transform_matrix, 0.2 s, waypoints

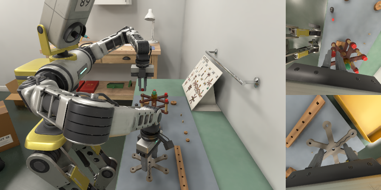R 390 -194 844, 0 0 -100, -51 -86 0, 62. L 350 153 994, 0 0 -100, 100 0 0, 14. Base. Camera 383 -717 1386, -3 90 -44, 100 3 0
right matrix: 0.862 -0.507 -0.001 0.390 -0.507 -0.862 -0.002 -0.194 0.001 0.002 -1.000 0.844; gripper: 0.062
left matrix: -0.002 1.000 0.000 0.350 1.000 0.002 0.001 0.153 0.001 0.000 -1.000 0.994; gripper: 0.014
base: 0.000 0.000 0.000

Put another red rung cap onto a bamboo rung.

right matrix: 0.862 -0.507 -0.001 0.390 -0.507 -0.862 -0.002 -0.194 0.000 0.002 -1.000 0.844; gripper: 0.058
left matrix: -0.001 1.000 0.000 0.352 1.000 0.001 0.002 0.154 0.002 0.000 -1.000 0.983; gripper: 0.000
